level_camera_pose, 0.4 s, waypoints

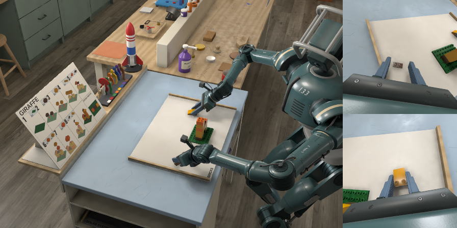R 137 1193 1548, -68 73 7, 11 0 99, 31. L 57 1164 1179, -45 67 58, 78 -1 62, 48. Base. Camera 1221, 1 62 79, 100 -2 0
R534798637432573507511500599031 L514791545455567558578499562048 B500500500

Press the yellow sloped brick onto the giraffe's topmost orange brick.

R535789633432573498497500600000
